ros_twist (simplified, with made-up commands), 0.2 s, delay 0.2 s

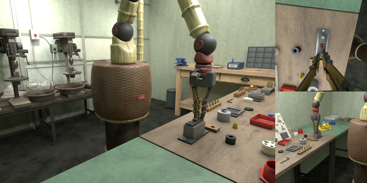R 589 -21 906, 1 0 -100, -98 -21 -1, 8. Base. Camera 963 -682 1174, -74 63 -23, 65 76 -1

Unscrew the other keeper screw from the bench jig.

twist: {linear: {x: -0.002, y: -0.003, z: 0.000}, angular: {x: 0.01, y: -0.01, z: 0.13}}
gripper: {position: 0.024}
cmd_vel: {linear: {x: 0.000, y: 0.000}, angular: {z: 0.00}}
